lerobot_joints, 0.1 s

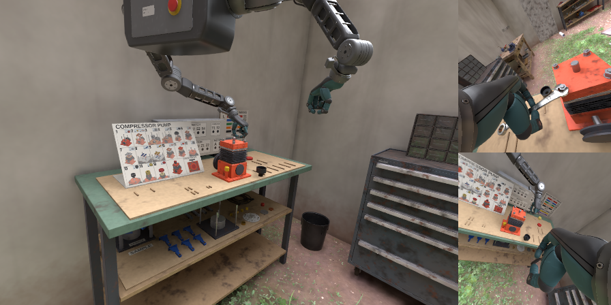R joints 116 -3 133 133 101 80 5, 295 -379 382, 0 1 -100, 65 76 0, 7, tips 17 31 106, 18 62 107, 7 44 74, -10 40 66. L joints 44 19 -59 55 88 -59 -74, 561 77 195, -2 -4 -100, -6 100 -4, 3, tips 18 -34 106, 19 -57 107, 7 -45 62, -10 -43 55. Torso joints 699. Base. Camera -560 -548 425, 83 51 -24, 54 -84 6
{"right_j1.pos": 116.3, "right_j2.pos": -2.8, "right_j3.pos": 132.8, "right_j4.pos": 133.0, "right_j5.pos": 101.2, "right_j6.pos": 79.6, "right_j7.pos": 5.5, "right_grip.pos": 7, "right_thumb_x.pos": 17.3, "right_thumb_y.pos": 31.3, "right_thumb_z.pos": 105.9, "right_index_x.pos": 18.2, "right_index_y.pos": 62.2, "right_index_z.pos": 107.3, "right_middle_x.pos": 6.6, "right_middle_y.pos": 43.7, "right_middle_z.pos": 73.9, "right_ring_x.pos": -9.8, "right_ring_y.pos": 40.4, "right_ring_z.pos": 65.7, "left_j1.pos": 44.3, "left_j2.pos": 19.4, "left_j3.pos": -59.0, "left_j4.pos": 54.5, "left_j5.pos": 88.0, "left_j6.pos": -59.0, "left_j7.pos": -73.8, "left_grip.pos": 3, "left_thumb_x.pos": 18.4, "left_thumb_y.pos": -33.6, "left_thumb_z.pos": 106.3, "left_index_x.pos": 18.6, "left_index_y.pos": -56.8, "left_index_z.pos": 107.1, "left_middle_x.pos": 6.8, "left_middle_y.pos": -45.4, "left_middle_z.pos": 62.4, "left_ring_x.pos": -9.9, "left_ring_y.pos": -43.2, "left_ring_z.pos": 55.4, "t1.pos": 698.9, "forward.pos": 0.0, "left.pos": 0.0, "turn_left.pos": 0.0}

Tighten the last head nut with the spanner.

{"right_j1.pos": 116.4, "right_j2.pos": -2.8, "right_j3.pos": 132.7, "right_j4.pos": 132.9, "right_j5.pos": 101.1, "right_j6.pos": 79.6, "right_j7.pos": 5.5, "right_grip.pos": 6, "right_thumb_x.pos": 17.4, "right_thumb_y.pos": 31.4, "right_thumb_z.pos": 105.9, "right_index_x.pos": 18.2, "right_index_y.pos": 61.7, "right_index_z.pos": 107.2, "right_middle_x.pos": 6.6, "right_middle_y.pos": 43.7, "right_middle_z.pos": 73.3, "right_ring_x.pos": -9.9, "right_ring_y.pos": 40.4, "right_ring_z.pos": 65.8, "left_j1.pos": 44.6, "left_j2.pos": 18.9, "left_j3.pos": -59.2, "left_j4.pos": 54.2, "left_j5.pos": 87.9, "left_j6.pos": -59.2, "left_j7.pos": -73.8, "left_grip.pos": 0, "left_thumb_x.pos": 18.1, "left_thumb_y.pos": -40.6, "left_thumb_z.pos": 102.5, "left_index_x.pos": 20.4, "left_index_y.pos": -50.3, "left_index_z.pos": 103.4, "left_middle_x.pos": 6.8, "left_middle_y.pos": -45.4, "left_middle_z.pos": 62.3, "left_ring_x.pos": -9.8, "left_ring_y.pos": -42.8, "left_ring_z.pos": 55.8, "t1.pos": 698.9, "forward.pos": 0.2, "left.pos": 0.0, "turn_left.pos": 0.0}
